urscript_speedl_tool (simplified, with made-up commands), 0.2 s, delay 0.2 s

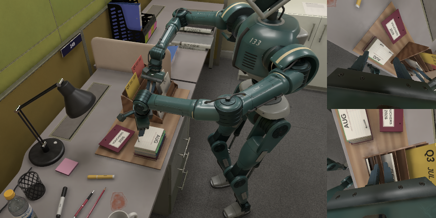R -87 869 1097, -22 94 -27, -95 -14 29, 13. L -118 818 804, -16 94 30, -22 -33 92, 70. Base. Camera 1047, -1 67 74, 100 2 0

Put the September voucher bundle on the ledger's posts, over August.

right: speedl(in_tool([-0.070, 0.071, -0.040, 0.44, 0.01, 0.16]), a=5)
right: rq_move(224)
left: speedl(in_tool([0.000, 0.000, 0.000, 0.00, 0.00, 0.00]), a=5)
left: rq_move(93)
set_base([0.000, 0.000, 0.00])
